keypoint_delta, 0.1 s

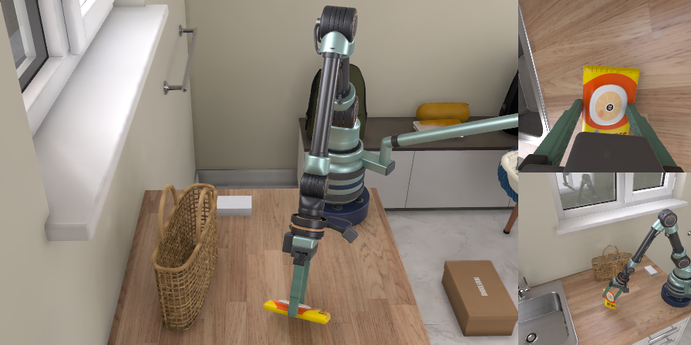R 76 822 815, -13 88 -45, 24 47 85, 64. Camera 881, 0 54 84, 100 0 0

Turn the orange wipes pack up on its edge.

R500508499493467478485486453
